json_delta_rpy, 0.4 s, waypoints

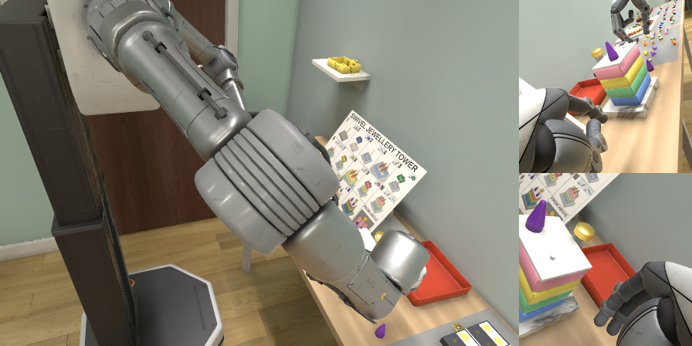R 523 -525 934, -1 0 -100, 92 39 -1, 34, tips 14 26 134, 26 75 136, 7 76 135, -11 44 71. L 474 -142 909, -2 -24 -97, -59 78 -19, 0, tips 27 -85 102, 31 -119 131, 5 -44 71, -11 -41 63. Base. Camera 81 -842 1550, 30 76 -58, 94 -33 6

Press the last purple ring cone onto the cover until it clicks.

{"right": {"position": {"x": -2.9, "y": -24.6, "z": -68.3}, "rotation": {"roll": -0.1, "pitch": -0.3, "yaw": 7.4}, "thumb": {"thumb_x": 0.0, "thumb_y": -0.2, "thumb_z": 0.0}, "ring": {"ring_x": 0.0, "ring_y": 0.0, "ring_z": 0.1}}, "left": {"position": {"x": 0.1, "y": 0.3, "z": -0.2}, "thumb": {"thumb_x": 0.1, "thumb_y": -0.3, "thumb_z": 0.7}, "middle": {"middle_x": 0.4, "middle_y": 0.3, "middle_z": -0.5}, "ring": {"ring_x": 0.0, "ring_y": 0.0, "ring_z": -0.1}}, "base": {"forward": 0.1, "left": -0.2, "turn_left": 0.0}}
